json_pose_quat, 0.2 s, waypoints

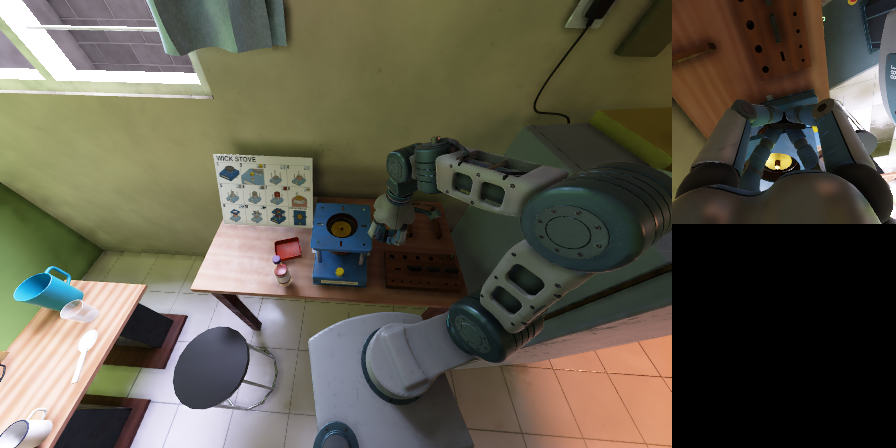R 372 -74 208, 0 0 -100, -25 97 0, 14, tips 0 -16 157, 16 0 156, 0 17 156, -18 0 157. Base. Head -11 52. Camera 13 149 772, 60 -12 -79, -19 -98 0
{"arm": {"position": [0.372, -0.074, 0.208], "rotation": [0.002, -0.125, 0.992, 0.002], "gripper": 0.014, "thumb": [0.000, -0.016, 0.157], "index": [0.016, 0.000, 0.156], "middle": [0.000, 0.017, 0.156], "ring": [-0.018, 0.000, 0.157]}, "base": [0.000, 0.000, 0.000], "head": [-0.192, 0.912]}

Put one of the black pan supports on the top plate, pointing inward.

{"arm": {"position": [0.395, -0.035, 0.232], "rotation": [0.000, -0.333, 0.943, -0.002], "gripper": 0.000, "thumb": [0.000, -0.005, 0.152], "index": [0.002, 0.000, 0.148], "middle": [0.000, 0.002, 0.148], "ring": [-0.001, 0.000, 0.148]}, "head": [-0.190, 0.912]}
